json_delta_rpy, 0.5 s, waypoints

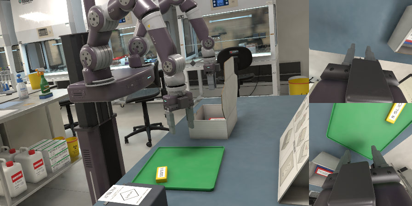R 417 -259 114, 0 1 -100, -65 -76 0, 65. L 390 300 134, 1 0 -100, 1 -100 0, 34. Base. Camera 802 -1218 461, -43 87 -23, 90 41 -14

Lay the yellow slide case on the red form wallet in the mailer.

{"right": {"position": {"x": -24.5, "y": -154.7, "z": -36.1}, "rotation": {"roll": -0.5, "pitch": 0.2, "yaw": -26.6}}, "left": {"position": {"x": 0.0, "y": -0.4, "z": 0.1}}}
